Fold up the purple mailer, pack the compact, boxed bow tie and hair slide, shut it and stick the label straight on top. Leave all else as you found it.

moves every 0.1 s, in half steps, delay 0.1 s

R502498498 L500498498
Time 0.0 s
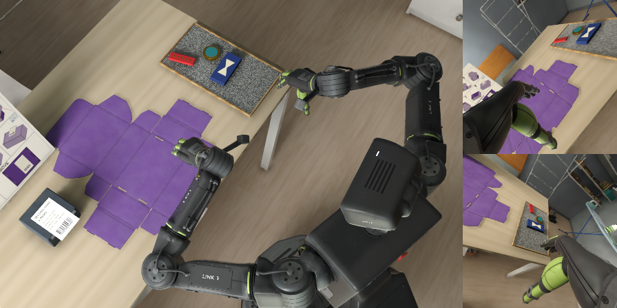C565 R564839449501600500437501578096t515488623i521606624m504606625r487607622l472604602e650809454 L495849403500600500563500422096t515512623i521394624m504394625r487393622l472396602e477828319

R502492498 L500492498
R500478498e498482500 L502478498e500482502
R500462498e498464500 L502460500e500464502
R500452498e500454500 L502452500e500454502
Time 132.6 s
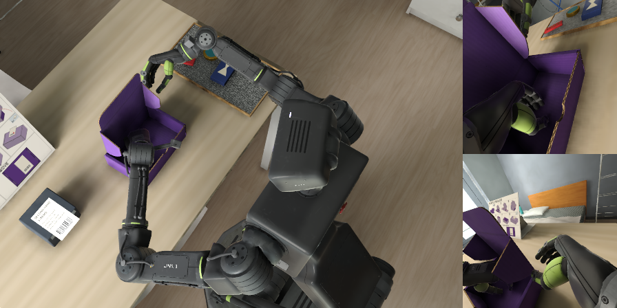C565 R458853464470557424407499536023t515528624i521566625m504566625r487566621l472567609e561849461 L454879424503600500529499404021t515471624i521434626m504435625r487435622l473432609e459840325

Li499500500
R502496498t500496500i500504500m500504500r500504500l500504500 Li499500500
R522472505504498504500t500484500i500516500m500516500r500515500l500516500 Li500501500
R545440513509498511500t500481500i500518500m500517500r500516500l500516500
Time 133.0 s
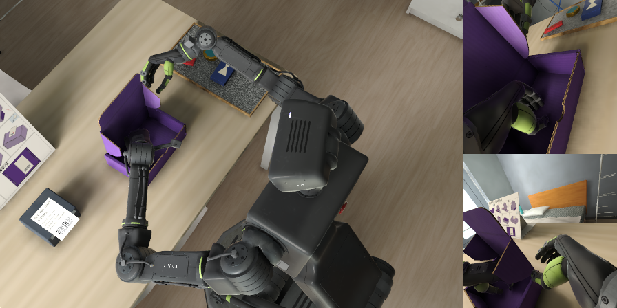C565 R459853463470558424407499536026t515526624i521568625m504568625r487569621l472570610e561849461 L454879424503600500529499404021t515471624i520434625m504435625r487435622l473432609e459840325

R544430502519502515500m500514500r500513500l501512500e545496521 Li501500500
R527440481529506520500r500507500l500505499e541502510
R514446467535508522500l500503500
R510448465537510524500
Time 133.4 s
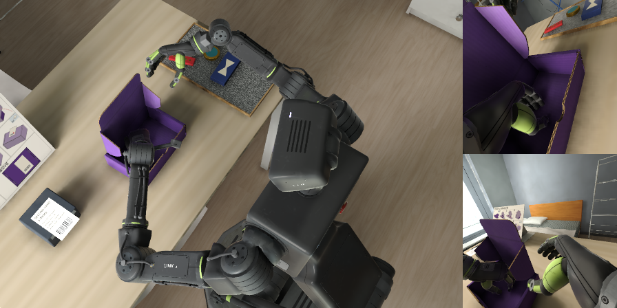C565 R466840463460565435409481537060t515509624i521584625m504584625r487585621l473586609e569848464 L454879424503600500529499404021t515471624i521435625m504435625r487435622l473432609e459840325

R510448465537510524500l500501500
R512448467537510524500 Lm500492503
R512450467535510524500
R512450467537510524500 Li500501500
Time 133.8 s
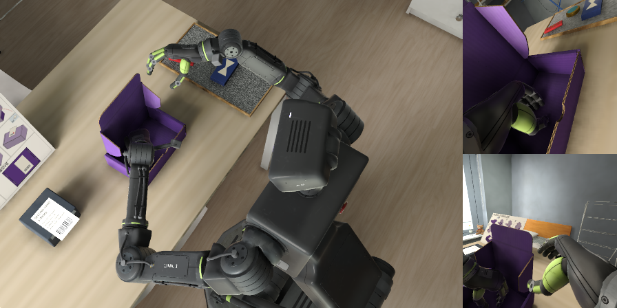C565 R467829457444571458417455535061t515509624i521584625m504585625r487585621l473587609e575851463 L454879424503600500529499404021t515471624i521435625m504435625r487435622l473432609e459839325

R508452466537512524500
R504456466535512522500
R484470469533516520500 Li499501500
R462486472533524518500
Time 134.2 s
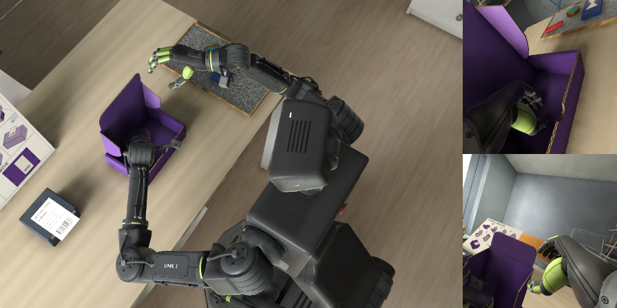C565 R468819452429568483430434527061t515509624i521584625m504585625r487585621l473587609e575853461 L454879424503600500529499404021t515471624i521435625m504435625r487435622l473432609e459839325

R445496473531528516500
R439498473531528514500
R437500474531530514500
R439502477529528516500e448520433
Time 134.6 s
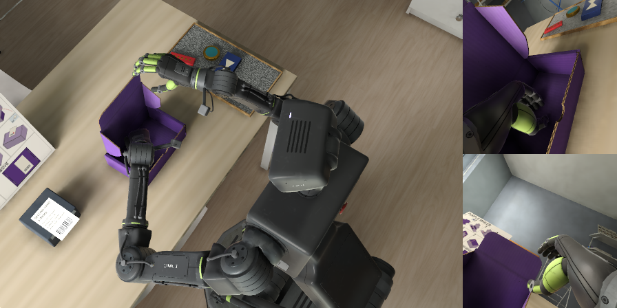C565 R456818447421560513443421522061t515509624i521584625m504585625r487585621l473587609e563860448 L454879424503600500529499404021t515471624i521435625m504435625r487435622l473432609e459839325

R443506485521520513500e466504468
R448512497512510509500e478492495 Lm501493503
R454520505504502506500e486490507 Li501501500
R460528508502500504500e491492512
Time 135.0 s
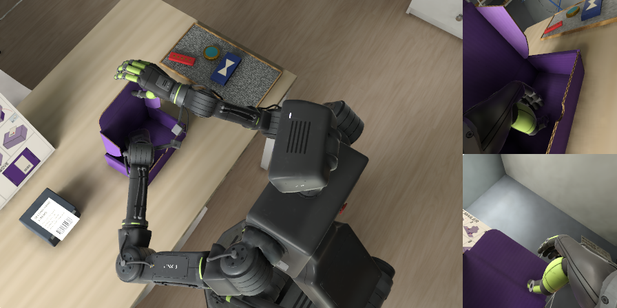C565 R443820445419551530452414518061t515509624i521584625m504585625r487585621l473587609e555862440 L454879424503600500529499404021t515471624i521435625m504435625r487435622l473432609e459839325

R465534512e495492514
R467536514500500502500e497492512 Lm500493503
R467530522502500506500e494498498
R464524526503500512500e489506477
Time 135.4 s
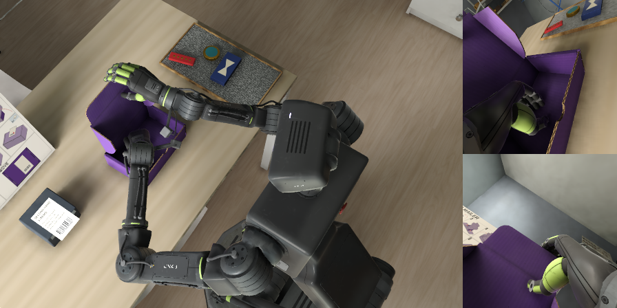C565 R435826447418549530454413517062t515509624i521587625m504585625r487585621l473587609e553860442 L454879424503600500529499404021t515471624i521435625m505435625r487435622l473432609e459840325

R473526521505500514500
R489528509505500512500i500496501 Li499500500m499494503
R512528497502500504500t500499501i500495501
R529530486496502494500i500493501
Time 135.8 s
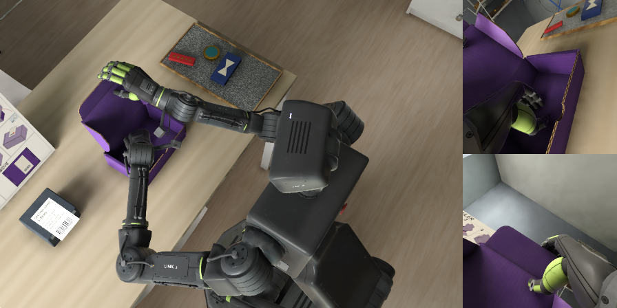C565 R431829449414541531462409514061t515511624i521591625m504585625r487585621l472590609e552862437 L454879424503600500529499404021t515471624i521435626m504434625r487435622l473432609e459840325

R535538480493502482500t500498501i500489501l501496501
R533552482488500471500i500485501l501493502
R529550484486500467500t500500499i500484500l501493502
R527542483488500465500i500487500l500495501
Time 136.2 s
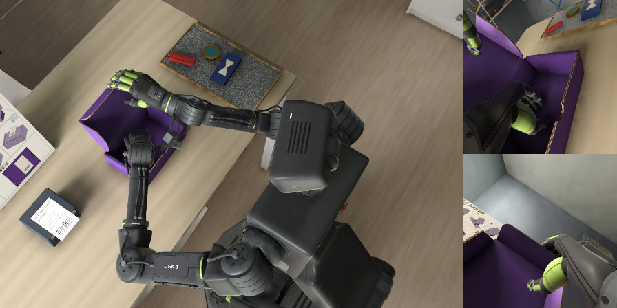C565 R438836446421554529450416519061t515508625i521585626m504585625r487586621l473588609e557863440 L454879424503600500529499404021t515471624i521436625m504434625r487435622l473432609e459840325

R521528487491500475500 Li501499500m500494503
R510524493l500499500
Ri500487500m501496501l500502500
Ri500487500r500499500l500503499 Lm501495503
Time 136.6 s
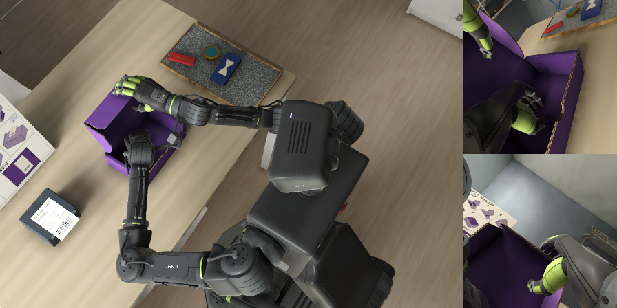C565 R442839444428564526440423522064t515509624i521588625m504588625r487586622l473584610e558861444 L454879424503600500529499404021t515471624i521435625m504434625r487435622l473432609e459840325

Ri500487499m501495500
Ri500487500m500495500
Ri500487499m500494499
Li499500500
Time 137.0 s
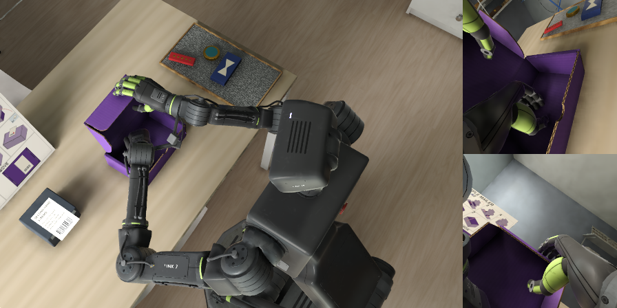C565 R442839444428564526440423522062t515509624i521586625m504587625r487586622l473587609e558861443 L454879424503600500529499404021t515471624i522435625m504435625r487435622l473432609e459840325

Lm500495503
Ri500488500m500495500
R502510498t500495500i500494500m500500501r500505500l500503500
R512490495i500495501m500501501
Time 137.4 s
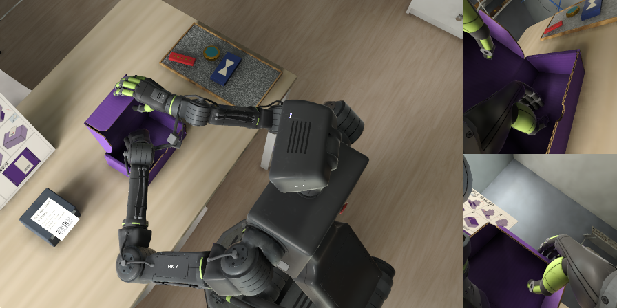C565 R442839444428564526440423522061t515509624i521584625m504586625r487586622l473587609e558861443 L454879424503600500529499404021t515471624i521435625m504435625r487435622l473432609e459840325

R527466491498498494500i500495500m500501500
R545446486498500494500i500496501m500502500l500501500
R565438486498500494500i500498500m500503499l500502500
R585440491496500492500i500505500 Lm499494503
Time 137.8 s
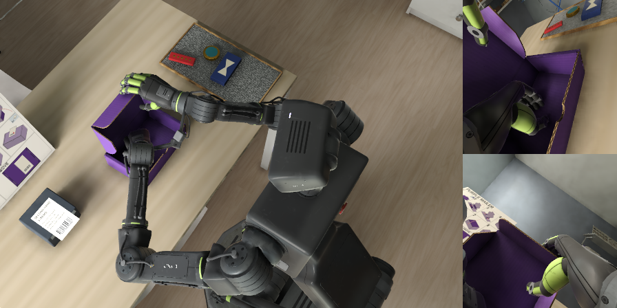C565 R449832442430566526438425523065t515504624i521581626m504587626r487590622l473591609e558860446 L454879424503600500529499404021t515471624i521436625m504435625r487435622l473432609e459840325

R596452503497500488500i500508500m500502500 Li501499500
R599474530495500484500i500507499
R593496555493502480500 L502506494
R588508569491504477500 L502476496496498498500
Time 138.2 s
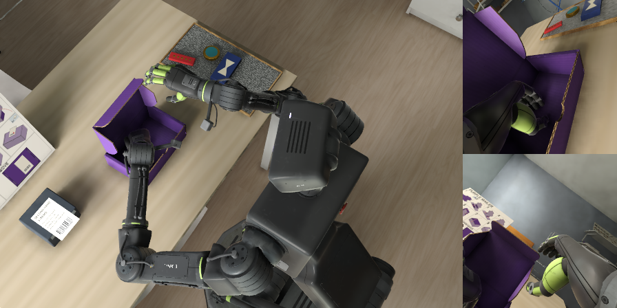C565 R469824446436573524431432526070t515504624i521589626m504590625r487590622l473590609e565857454 L454879424503600500529499404021t515471624i521435625m504435625r487435622l473432609e459840325

R586512573491504477500 L500438498498496498500e484470507
R584518573491502477500 L506410496500496498500m500501499e478460507
R578530572491504475500 L513406489m501504498
R564546570490506471500 L517414477500498498500m501505497
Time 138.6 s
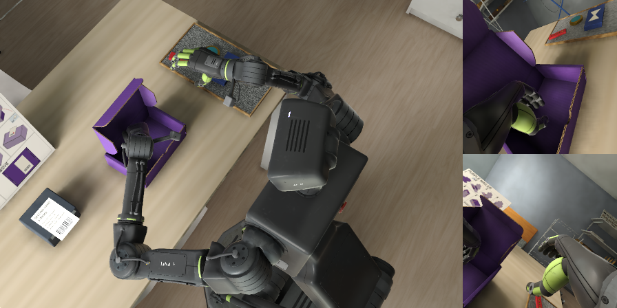C565 R487829462450584519422446532071t515504624i521589625m504590626r487590622l473590609e583850464 L455866423504600499531497405023t515471624i522435625m503431627r487435622l473432609e456835326

R552560571486508469500 L512424463504496496500
R544570571486508469500 L501450438508492492500
R542572570486508469500 L491472417513488489500
R542572568486508467500 L487486405517486485500
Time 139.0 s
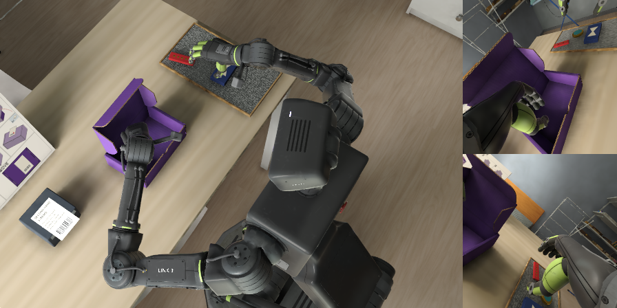C565 R499843477471595512414468540071t515504624i521589625m504590626r487590622l473590609e598844468 L457853414508600504535501406021t515471624i522435625m504435625r487435622l473432609e453830320

R544572571486508467500 L485486405517486485500
R544574573486508469500 L475482412517486489500
R542568568486508471500 L462480420516486493500
R526540542491504481500 L452478423516486497500
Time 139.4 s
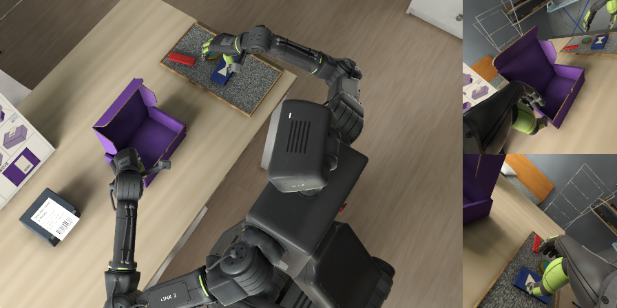C565 R509860492494600502412494547071t515504624i521589625m504590626r487590622l473590609e604840470 L452849395515597518545509411021t515471624i522435625m504435625r487435622l473432609e456831295

R509512515 L448476425516486499500e527464405
L446474427516488499500
L446474427516488499500
L446476427516486499500
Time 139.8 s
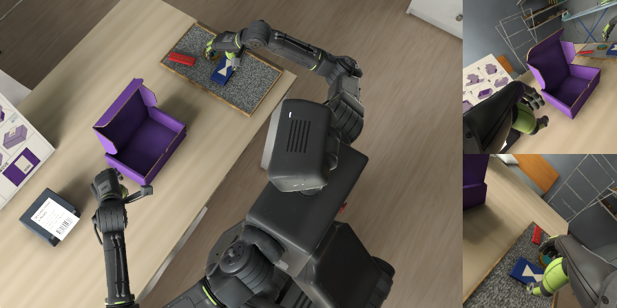C565 R512863496500600499412500548071t515504624i521589625m504590626r487590622l473590609e604838471 L441844380514594531553519418021t515471624i522435625m504435625r487435622l473432609e462824275

L450478433516488499500
L470484458510492499500
L491492485
hold
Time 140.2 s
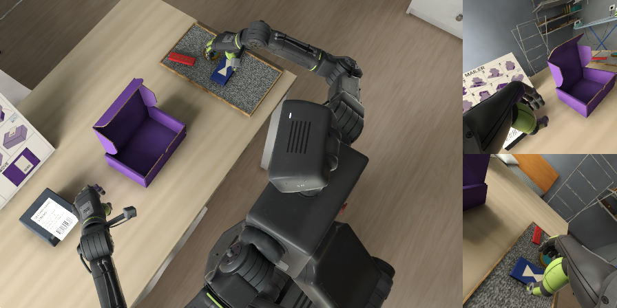C565 R512863496500600500412500548071t515504624i521589625m504590626r487590622l473590609e604838471 L433840369512591540560526424021t515471624i522435625m504435625r487435622l473432609e468815261

hold
hold
L502500498
L502500496
hold
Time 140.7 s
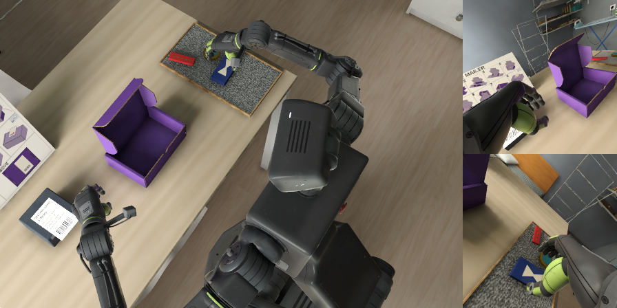C565 R511863496500600500412500548071t515504624i521589625m504590626r487590622l473590609e604838471 L433840369512591540560526424021t515471624i522435625m504435625r487435622l473432609e468815261

hold
hold
R506532502500502500500
R510564507500504500500
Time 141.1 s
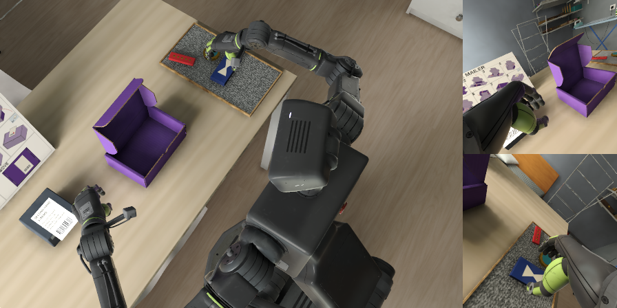C565 R511864496500600500413500548071t515504624i521589625m504590626r487590622l473590609e604838471 L433841369512591540560526424021t515471624i522435625m504435625r487435622l473432609e469815261

R508572504
R504558502
R502542500
R502526500
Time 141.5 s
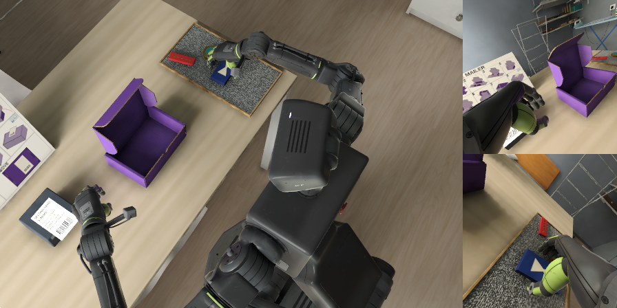C565 R513878497500600499413500550071t515504624i521589625m504590626r487590622l473590609e606843467 L433841369512591540560526424021t515471624i522435625m504435625r487435622l473432609e469815261

R500512500
hold
hold
R502498498
Rt500507501i500493501m500495500r500495500l499496500
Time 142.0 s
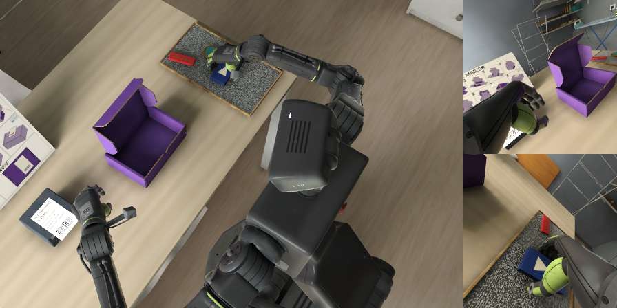C565 R513881497500600500413500550071t515504624i521589625m504590625r487590622l473590609e606844466 L433841369512591540560526424021t515471624i522435625m504435625r487435622l473432609e469815261

Rl499496500
Rt500506500i500494500r500495500l499497500
Ri500496500m500495500r500495500l499501499
Rt500503500i500496500m500495500r500495500l499503498 L502498500
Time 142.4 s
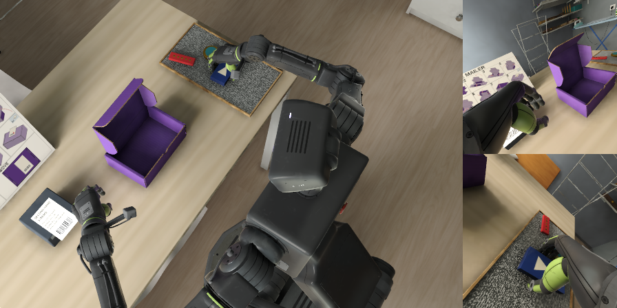C565 R513881497500600500413500550059t515510625i521582626m504585626r487585622l473583611e607844466 L433841369512591540560526424021t515471624i522435625m504435625r487435622l473432609e469815261

Rt500504500i500495500m500495500r500495500l499503498
Rt500504500i500495500m500495500r500495500l499508498
Rt500504500i500498500m500495500r500495500
Rt500499500i499500500m500495500r500495500
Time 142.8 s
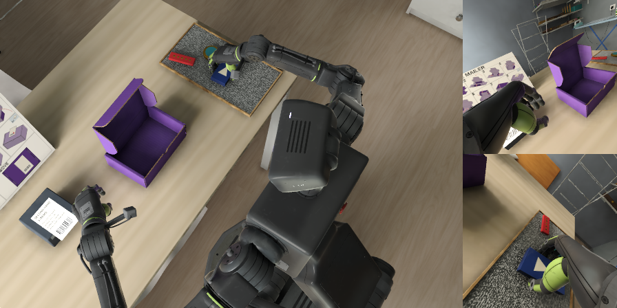C565 R513881497500600500413500550053t515511624i521579626m504579626r487579622l473586610e607844466 L433841369512591540560526424021t515471624i522435625m504435625r487435622l473432609e469815261

Rt500505500i500497500m500499500r500499500
Rt501512499i500494499m500499499r500499500
Rt501520498i500491499m500498499r500499500
Rm500497499l500499500
Rt500519497i500490498m500495499
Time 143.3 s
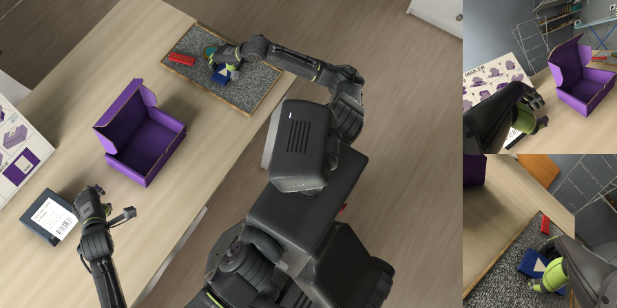C565 R513881497500600500413500550051t515512624i521577626m504578625r487578622l472590609e607844466 L433841369512591540560526424021t515471624i522435625m504435625r487435622l473432609e469815261

Rm500494499r501497499
Ri500489498l500498500
hold
hold
hold
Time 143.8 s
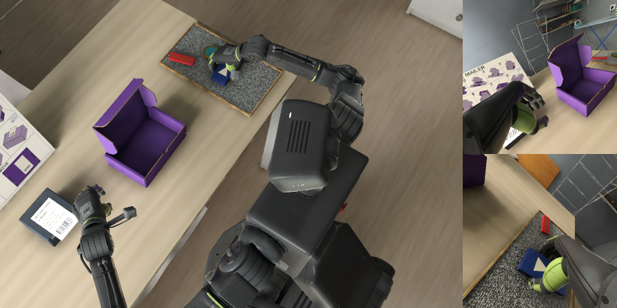C565 R513881497500600500413500550050t515513624i521577625m504578625r488578621l473587609e607844466 L433841369512591540560526424021t515471624i522435625m504435625r487435622l473432609e469815261

Ri499490499r500498500l500499500
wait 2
R500466498l500499500
R498434494
R487426473
R475440449500502500500
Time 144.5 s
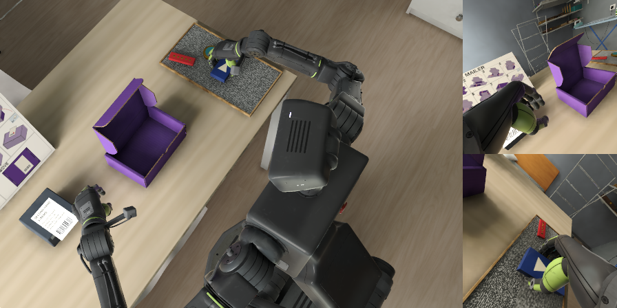C565 R512872496500600500413500550050t515513624i521577626m504578625r488578622l473585609e606842468 L433841369512591540560525424021t515471624i522435625m504435625r487435622l473432609e469815261

R462456426500504500500m501495499l500499500
R455466411
R451472405500502500500
R451474407500502500500
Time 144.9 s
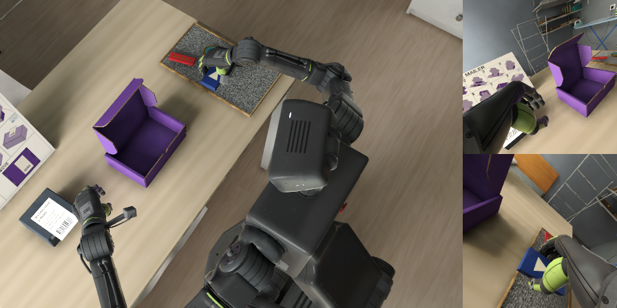C565 R503863479500600500414500552050t515513624i521577626m504578625r488578622l473584609e597844468 L433841369512591540560525424021t515471624i522435625m504435625r487435622l473432609e469815261

R449478409500502500500
R447482409498502500500l500499500
R443490409
R441496411
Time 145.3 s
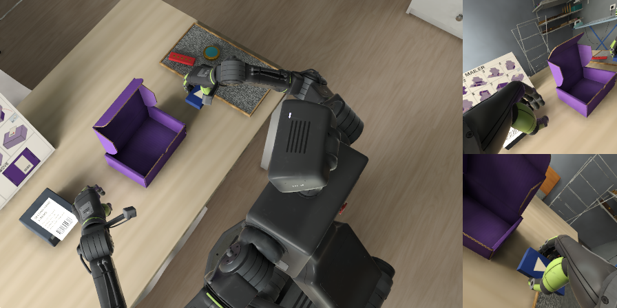C565 R492859460500600500415500553050t515513624i521577626m504578625r488578622l473584609e579849465 L433841369512591540560525424021t515471624i522435625m504435625r487435622l473432609e469815261

R439498410
R439498412
R432500418
R426502428
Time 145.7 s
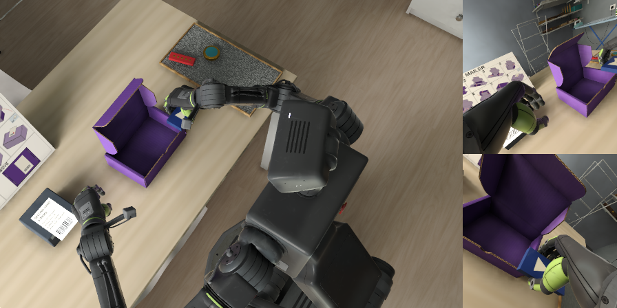C565 R478859441500600500415500553050t515513624i521577626m504578625r488578622l473583609e560852457 L433841369512591540560526424021t515471624i522435625m504435625r487435622l473432609e469815261

R415504437e418486457
R409504445e421464474
R407504449498500502500e425446486
R412504455498500502500e431452476
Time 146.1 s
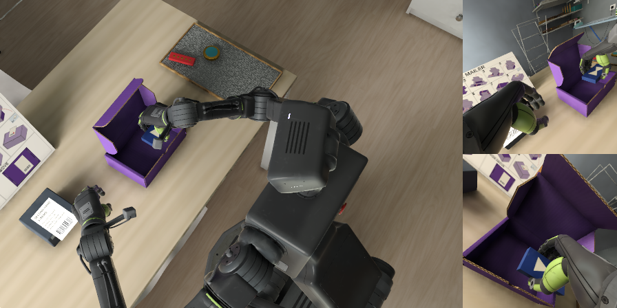C565 R459860427500600501415500553050t515513624i521577626m504578625r488578622l473583609e542848449 L433841369512591540560525424021t515471624i522435625m504435625r487435622l473432609e469815261

R447502473e457476478
R484498491
R502498502
hold
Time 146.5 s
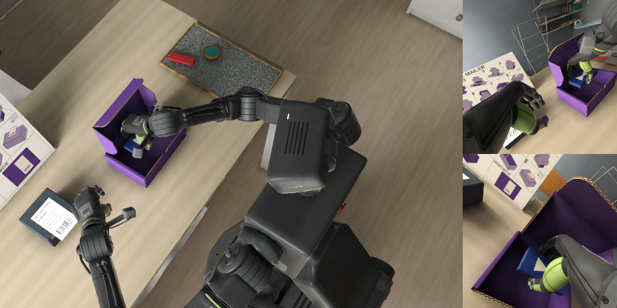C565 R449861422500600500415500553050t515513624i521577626m504578625r488578622l473583609e533842445 L433841369512591540560526424021t515471624i522435625m504435625r487435622l473432609e468815261

R502504502
R500534500
R500568498
R502584500
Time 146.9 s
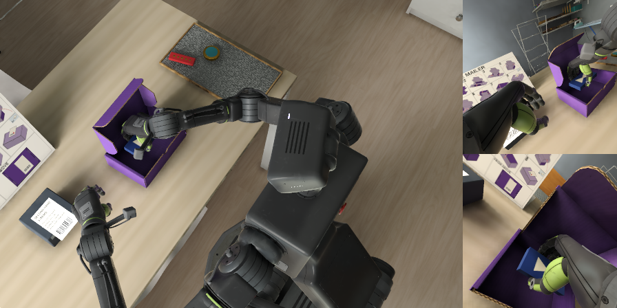C565 R449866422500600500415500553050t515513624i521577626m504578625r488578622l473583609e534843445 L433841369512591540560526424021t515471624i522435625m504435625r487435622l473432609e469815261

R502578500
R504558500
R504534500t499518498l500499500
R502514500
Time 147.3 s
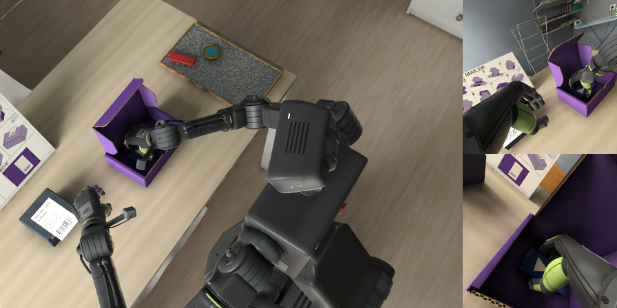C565 R449881422500600500415500553050t515513624i521577626m504578625r488578622l473583609e538849443 L433841369512591540560526424021t515471624i522435625m504435625r487435622l473432609e469815261

hold
hold
R500498502500500500500
hold
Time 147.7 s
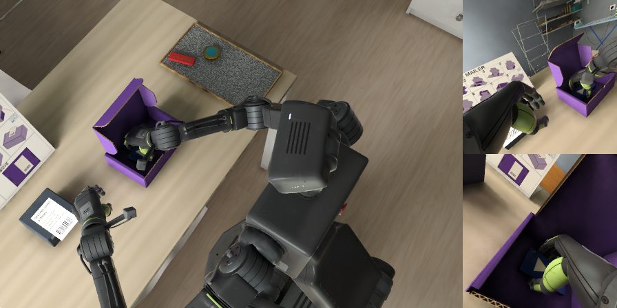C565 R449881422500600500415500553050t515513624i521577625m504578625r488578621l473582609e539850442 L433841369512591540560526424021t515471624i522435625m504435625r487435622l473432609e468815261

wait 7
Rt500514498i500493499m500496499r500498500l500499500
Rt500505500i500497500m500499500r500499500
Rt500499500i500501500m500501500r500501500l500501500
Rt500497500i500503500m500503500r500503500l500504500
R502498500t500495500i500505500m500505500r500505500l500506500
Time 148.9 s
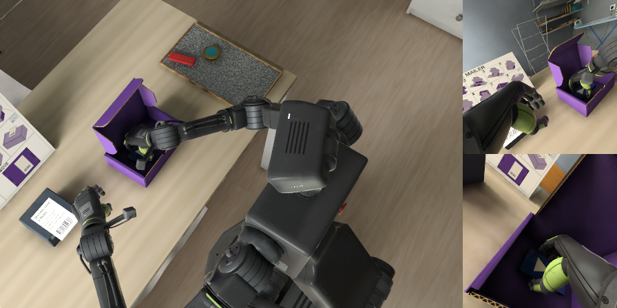C565 R449881422500600500415500553052t514511625i521578626m504579625r487579622l473582609e538850442 L433841369512591540560526424021t515471624i522435625m504435625r487435622l473432609e468815261

Rt500492500i500511500m500511500r500509500
Ri500508500m500511500
Rt500498500m500510500
hold
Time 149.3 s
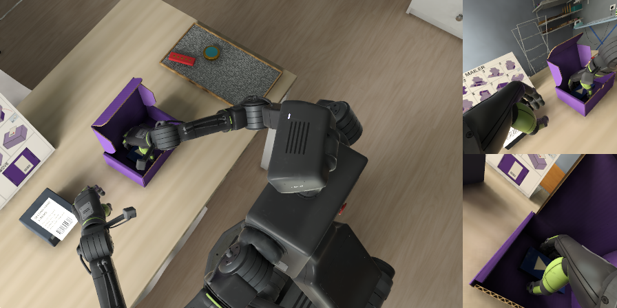C565 R449881422500600500415500553069t514504625i521588626m504588625r487588622l473588609e538850442 L433841369512591540560526424021t515471624i522435625m504435625r487435622l473432609e468815261

Rt501502500
Ri500499500
Rm500500499
Rt500501500m500499500
Rm500498500
Rm500498500
R504496502m500497500
hold
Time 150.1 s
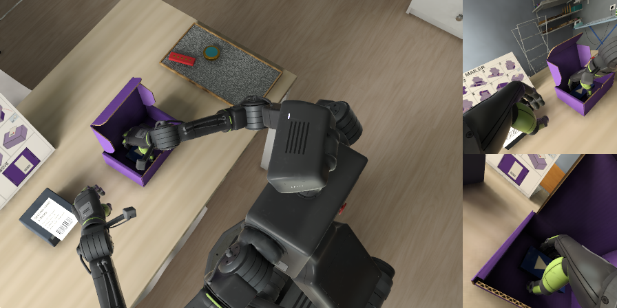C565 R449881422500600500415500553068t515506625i521587626m504590625r487588622l473588609e538850442 L433841369512591540560526424021t515471624i522435625m504435625r487435622l473432609e468815261

hold
hold
R504458500t500491500i500509500m500508500r500509500l500509497
R506418500
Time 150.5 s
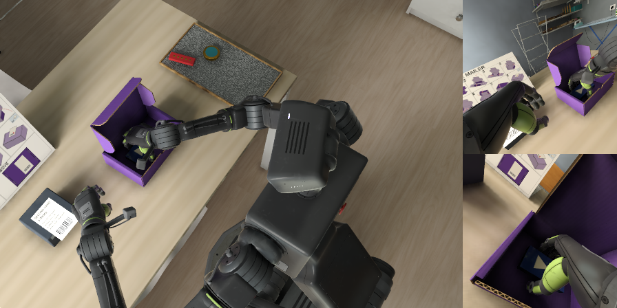C565 R449881422500600500415500553067t515506625i521587626m504588625r487588622l473588609e539850443 L433841369512591540560526424021t515471624i522435625m504435625r487435622l473432609e468815261

R520400501
R540408504e492464534
R569432512500502498500m500501500e515458561
R591460521e540470570
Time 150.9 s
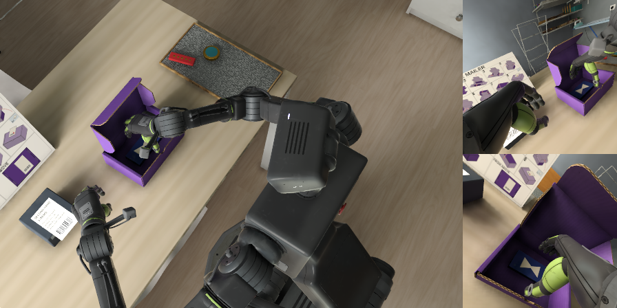C565 R454861423499600500415499553084t515497625i521596626m504596625r487597622l473597606e536844447 L433841369512591540560526424021t515471624i522435625m504435625r487435622l473432609e469815261

R594482543e562490566
R587492563e577500558
R578498578e585500555
R569502586e589494553
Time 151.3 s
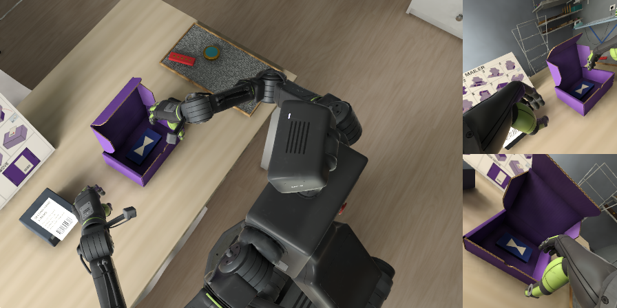C565 R473857433499600500416500554084t515497625i521596626m504596625r487597622l473597606e548841461 L433841369512591540560526424021t515471624i522435625m504435625r487435622l473432609e469815261

R567502588
R567500588502500500500
R565500588
R563502588
